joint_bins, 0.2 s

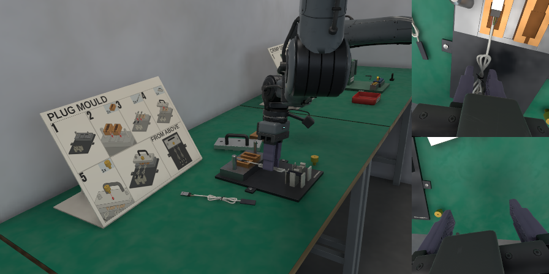R joints -25 -5 9 117 -19 -91 -7, 280 -261 162, 0 0 -100, 28 -96 0, 92. L joints 0 5 -62 80 31 -84 31, 246 18 51, 0 19 -98, 0 -98 -19, 24. Torso joints 672. Base. Camera -152 824 489, 57 -74 -36, -81 -59 -6

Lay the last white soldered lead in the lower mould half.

128 128 128 128 128 128 128 249 132 137 121 147 133 113 128 81 128 128 128 128
